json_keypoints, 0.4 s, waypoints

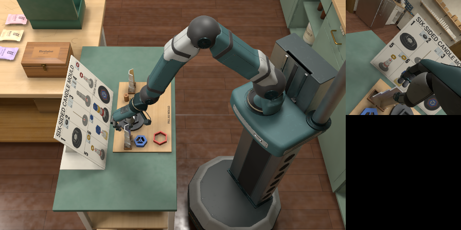R 527 -269 141, -1 -2 -100, 87 -50 0, 23, tips 15 29 124, 24 66 125, 7 67 125. Base. Camera 788 530 1418, -30 -48 -82, -86 51 2
{"arm": {"points": [528.8, -267.1, 261.4, 508.7, -258.2, 141.5, 546.0, -279.7, 141.3], "thumb": [15.4, 28.5, 124.0], "index": [23.8, 66.3, 125.3], "middle": [6.5, 66.8, 124.8]}, "base": [0.0, 0.0, 0.000]}

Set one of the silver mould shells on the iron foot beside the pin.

{"arm": {"points": [528.2, -266.9, 245.4, 510.9, -259.5, 125.4, 543.2, -277.9, 125.4], "thumb": [15.4, 32.0, 123.5], "index": [23.8, 64.8, 125.3], "middle": [6.5, 65.5, 124.9]}}
